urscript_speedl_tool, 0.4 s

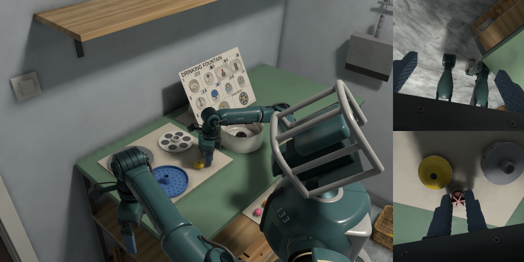R 49 927 1091, 0 100 0, 26 0 97, 19. L -144 696 562, 0 100 0, 15 0 99, 110. Base. Camera 964, 0 58 81, 100 0 0

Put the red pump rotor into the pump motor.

speedl(in_tool([0.000, 0.000, -0.019, 0.00, 0.00, 0.00]), a=5) # right
rq_move(230) # right
speedl(in_tool([0.000, 0.000, 0.000, 0.00, 0.00, 0.00]), a=5) # left
rq_move(0) # left
set_base([0.000, 0.000, 0.000])
